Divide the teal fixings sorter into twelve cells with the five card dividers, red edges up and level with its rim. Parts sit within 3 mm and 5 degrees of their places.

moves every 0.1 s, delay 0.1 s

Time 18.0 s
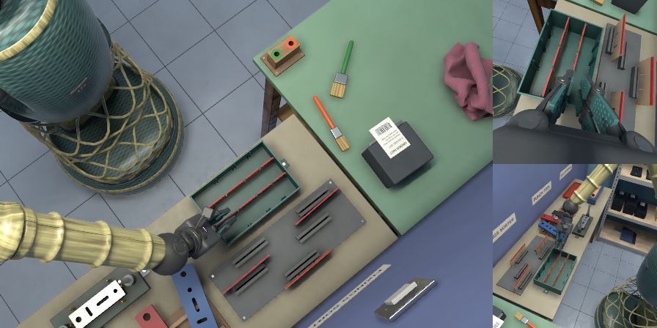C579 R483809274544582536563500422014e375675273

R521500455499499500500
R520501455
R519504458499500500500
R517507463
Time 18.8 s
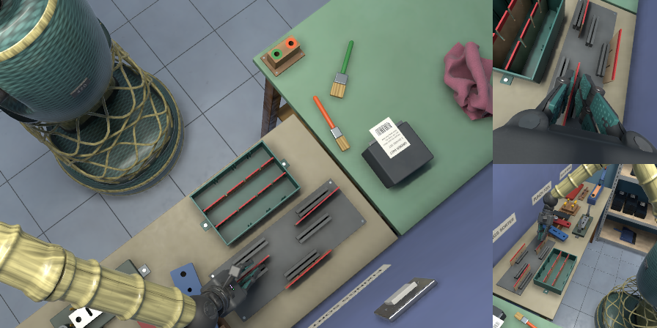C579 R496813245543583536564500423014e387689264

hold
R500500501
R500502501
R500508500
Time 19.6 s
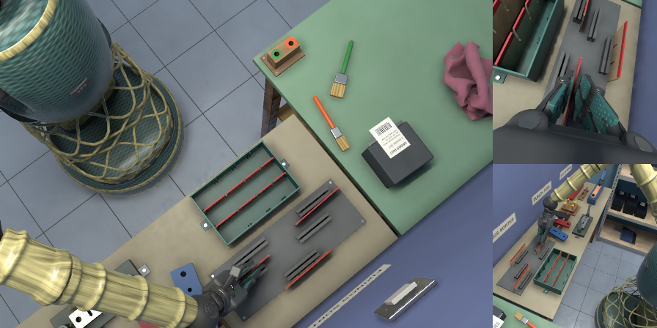C579 R496819245543583535563500423014e389692262

R500503501
hold
hold
R500500500500500500486
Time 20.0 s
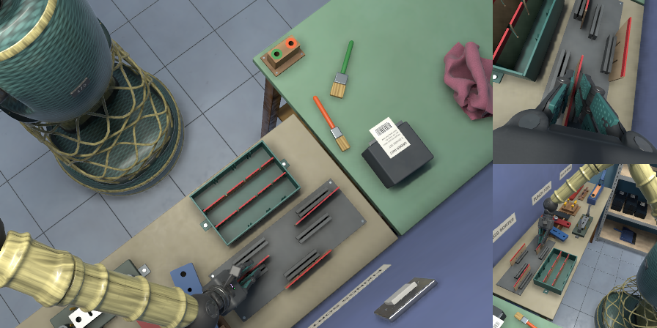C579 R496821246543583535563500423014e390693261

hold
hold
hold
R500498500
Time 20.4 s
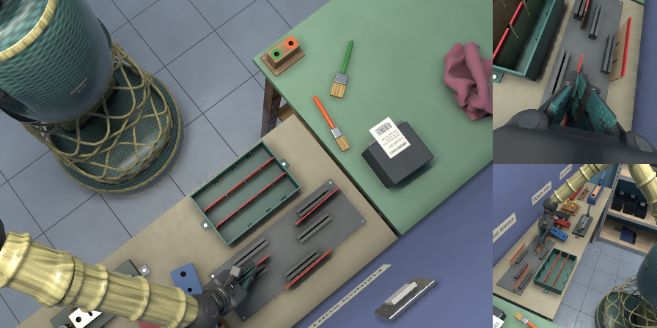C579 R496821246543583535563500423002e390693261

R500492500
R500484500
R500475501
R500469501
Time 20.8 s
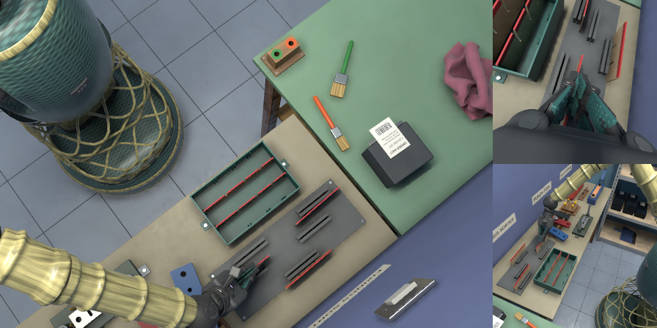C579 R496817245544583535563500423002e389691262

R500468502501503499500
R500470504502507498500
R499476509502512497500
R498482515502516496500
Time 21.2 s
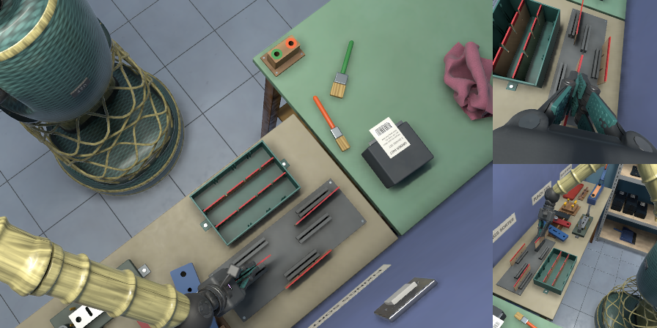C579 R496804247548581533557500418002e384684267

R497488520502517496500
R496492520503518496500
R496497519502518496500
R497499518501518496500
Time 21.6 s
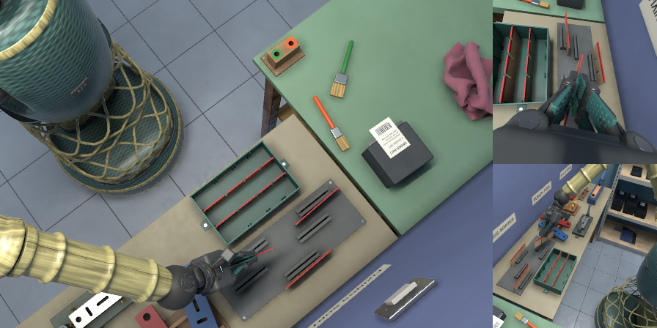C579 R495799255560577522534500406002e376676271

R497499517501518497500
R496499518501518498500
R496500518500518498500
R497500516500518499500
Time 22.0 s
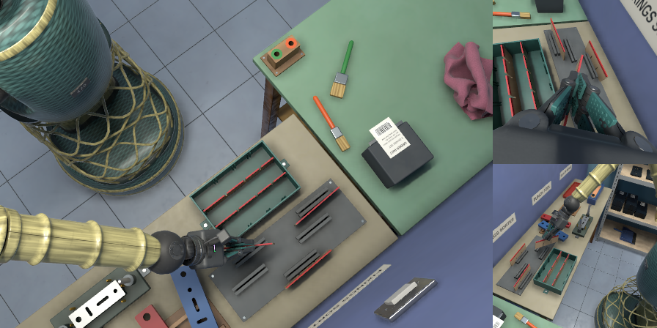C579 R493799261567574507510500401002e369674271

R497500516500518500500
R497500517500518500500
R497500517500518501500e508493514
R496500517500518502500e516488528
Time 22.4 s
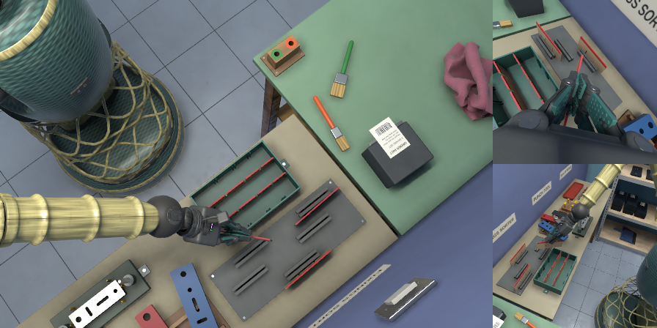C579 R492799269566573486479500402002e367674270

R496500518500518503500e520485537
R496500519501518503500e522484543
R497500518502518503500e523484548
R496501518502518504500e523487548
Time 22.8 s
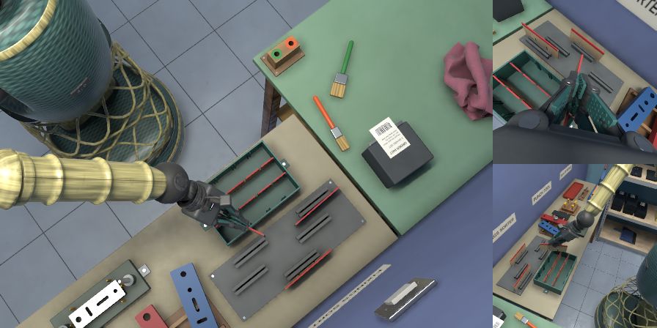C579 R490799277558576470454500411002e374668284

R496503520502518505500
R496506521503518505500
R496510520503517504500
R496514516503515503500
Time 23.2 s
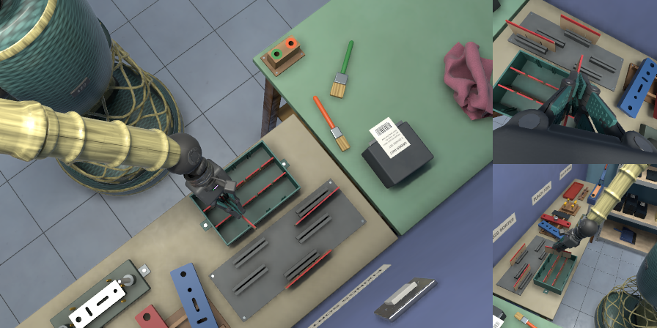C579 R488801285543580459431500427002e384664302

R497515510503510502500
R499512505502506502500
R499507501501503501500
hold
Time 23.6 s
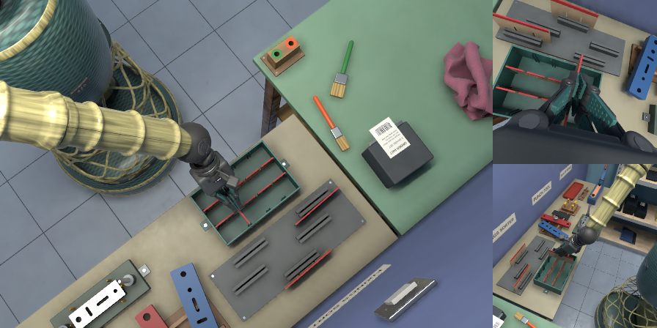C579 R487806289535583456422500437002e390666306

hold
hold
R502503501499500499500
R503507503
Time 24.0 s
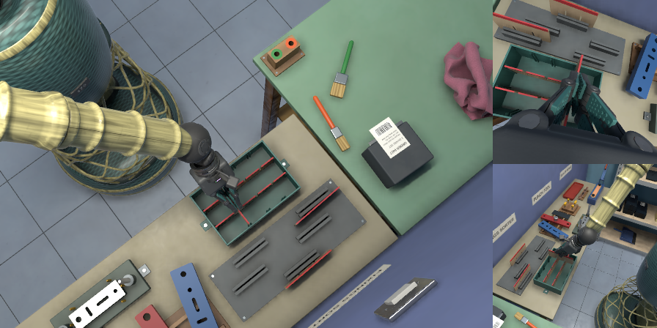C579 R487807289535583456422500438002e391666306

R502509503
R500511501
R499515499
R500518500
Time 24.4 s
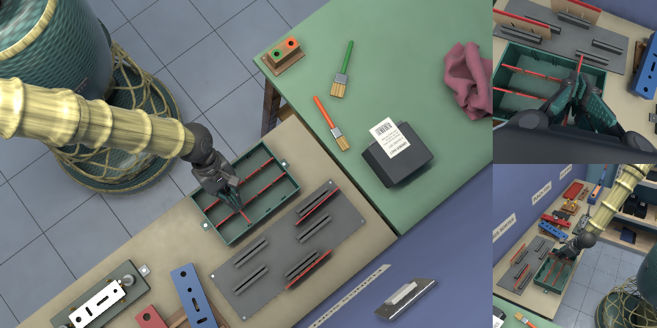C579 R487811290535582456422500438002e395668308

R501522501e517509508
R500524501e519511508
R500519500
R500513500
